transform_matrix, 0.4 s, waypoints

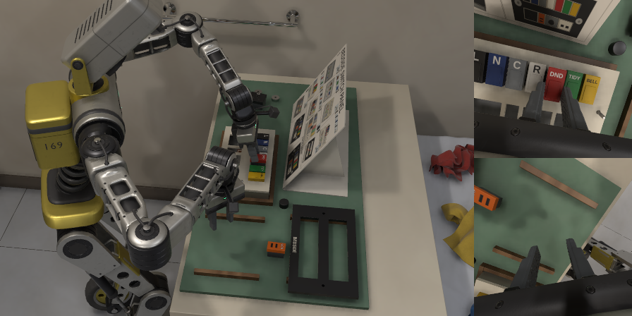R 319 -300 131, 0 0 -100, -94 -34 0, 40. L 479 -37 98, 22 -8 -97, -34 -94 0, 25. Base. Camera 99 -1337 1311, 18 72 -67, 97 -24 1
right matrix: 0.343 -0.939 -0.001 0.319 -0.939 -0.343 -0.002 -0.300 0.001 0.002 -1.000 0.131; gripper: 0.040
left matrix: 0.913 -0.343 0.223 0.479 -0.333 -0.939 -0.083 -0.037 0.238 0.001 -0.971 0.098; gripper: 0.025
base: 0.000 0.000 0.000

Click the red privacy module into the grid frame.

right matrix: 0.345 -0.939 0.001 0.320 -0.939 -0.345 -0.003 -0.300 0.003 0.000 -1.000 0.131
left matrix: 0.911 -0.340 0.234 0.479 -0.332 -0.940 -0.075 -0.037 0.245 -0.010 -0.969 0.090; gripper: 0.000
